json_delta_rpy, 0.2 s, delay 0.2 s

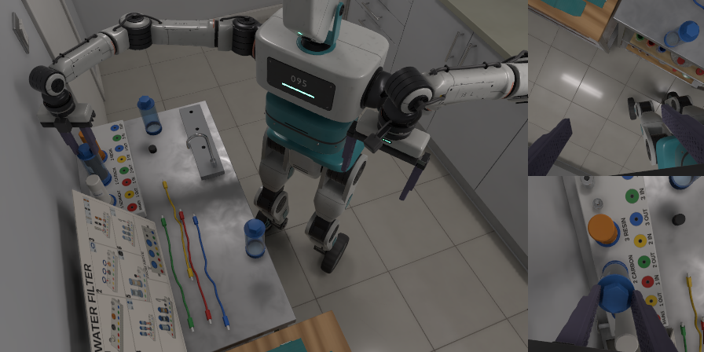R 543 -471 1040, 0 0 -100, -55 83 0, 44. L 325 297 1228, 0 0 -100, 0 -100 0, 128. Base. Camera 893 378 1962, -49 -32 -81, -55 84 0

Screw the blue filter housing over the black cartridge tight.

{"right": {"position": {"x": 0.2, "y": -0.8, "z": -0.3}, "rotation": {"roll": 0.0, "pitch": 0.0, "yaw": 22.2}}}
